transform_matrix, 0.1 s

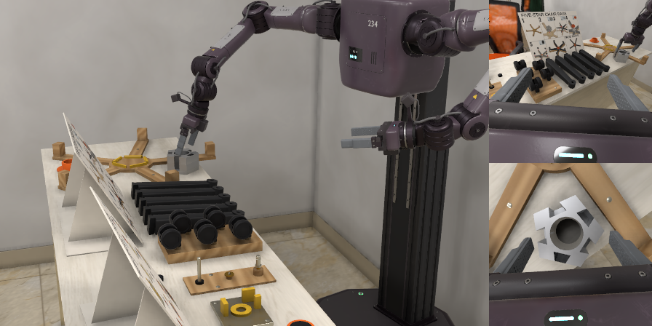R 463 -501 82, 23 -25 -94, -74 -67 0, 110. L 380 241 280, 61 -78 -15, -79 -61 -2, 110. Base. Camera 1446 1458 735, -50 -81 -31, -85 53 0
right matrix: 0.631 -0.742 0.227 0.463 -0.697 -0.671 -0.254 -0.501 0.341 0.002 -0.940 0.082; gripper: 0.110
left matrix: 0.074 -0.788 0.611 0.380 -0.127 -0.615 -0.778 0.241 0.989 -0.020 -0.146 0.280; gripper: 0.110
base: 0.000 0.000 0.000

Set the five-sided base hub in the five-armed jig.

right matrix: 0.631 -0.741 0.227 0.463 -0.696 -0.671 -0.254 -0.501 0.341 0.002 -0.940 0.079
left matrix: 0.074 -0.788 0.611 0.379 -0.127 -0.615 -0.778 0.241 0.989 -0.020 -0.146 0.280
